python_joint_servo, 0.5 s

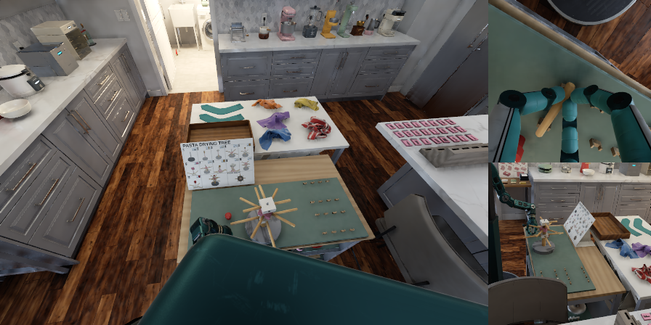R joints 54 13 56 -39 -83 -66, 214 -304 38, 0 0 -100, 93 36 0, 5, tips 0 -15 150, 9 5 149, -6 3 148. Torso joints 814. Base. Head -75 50. Camera 49 -73 975, 16 -62 -77, -97 -25 0
arm.servo_j([0.947, 0.226, 0.980, -0.680, -1.446, -1.145])
arm.gripper.move(0.005)
arm.move_thumb(0.000, -0.015, 0.150)
arm.move_index(0.009, 0.005, 0.149)
arm.move_middle(-0.006, 0.003, 0.148)
torso.move(0.814)
base.move(0.000, 0.000, 0.000)
head.move(-1.314, 0.872)

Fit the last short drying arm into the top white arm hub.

arm.servo_j([0.896, 0.116, 1.259, -0.744, -1.542, -1.191])
arm.gripper.move(0.000)
arm.move_thumb(0.000, -0.003, 0.144)
arm.move_index(-0.002, -0.001, 0.141)
arm.move_middle(0.006, -0.004, 0.140)
